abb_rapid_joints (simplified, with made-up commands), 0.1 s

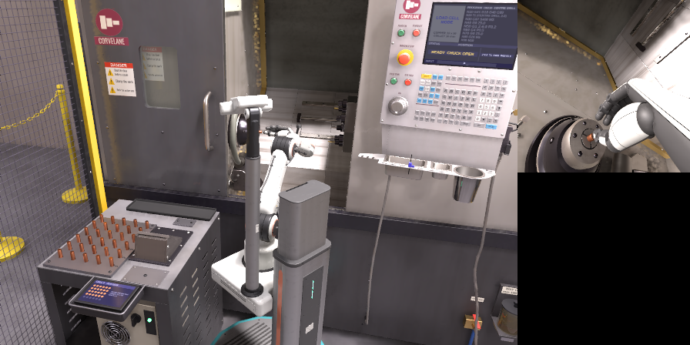R joints 64 37 77 85 73 -47, 627 -553 1153, 85 52 2, 52 -86 0, 18, tips 22 47 177, 34 86 178, 9 86 178, -14 57 94, -30 56 84. Torso joints 411. Base. Camera -1005 973 1863, 68 -61 -40, -66 -75 1
MoveAbsJ [64.0,36.8,77.0,84.9,72.6,-47.4], v10, fine, tool0;
g_MoveTo 17.7;
Set_thumb [21.6,46.8,176.9];
Set_index [34.1,85.8,177.7];
Set_middle [8.9,86.0,178.2];
Set_ring [-13.8,57.3,93.8];
Set_little [-30.3,55.6,84.2];
Set_torso [410.9];
Set_base [0.0,0.0,0.0];

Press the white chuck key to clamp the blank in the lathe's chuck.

MoveAbsJ [66.3,37.6,75.8,82.8,74.8,-47.1], v200, fine, tool0;
g_MoveTo 18.0;
Set_thumb [21.9,47.0,177.0];
Set_middle [8.8,85.8,178.2];
Set_ring [-13.9,57.4,94.0];
Set_little [-30.8,56.3,83.5];
Set_base [-0.1,0.0,0.0];
